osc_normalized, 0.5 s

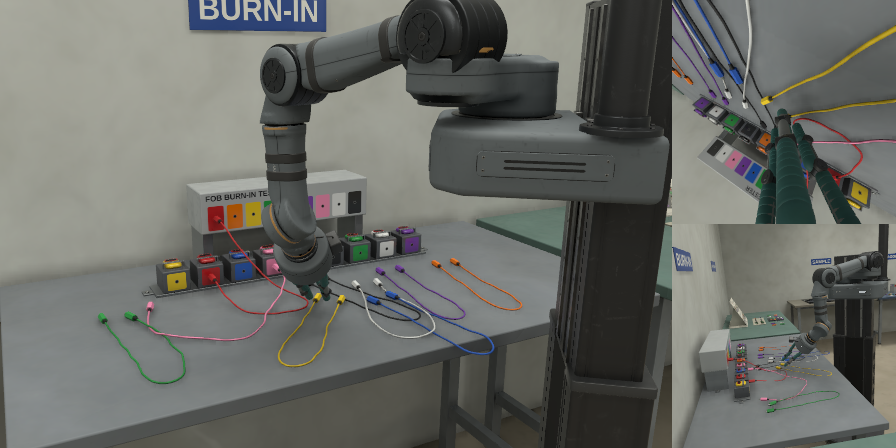R 393 -247 43, 0 -72 -69, -1 69 -72, 26. Base. Camera 113 973 526, 19 -95 -26, -98 -20 0

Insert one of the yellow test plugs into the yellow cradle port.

[0.068, -0.293, -0.100, 0.003, -0.003, -0.019, 0.62, 0.000, 0.000, 0.000]
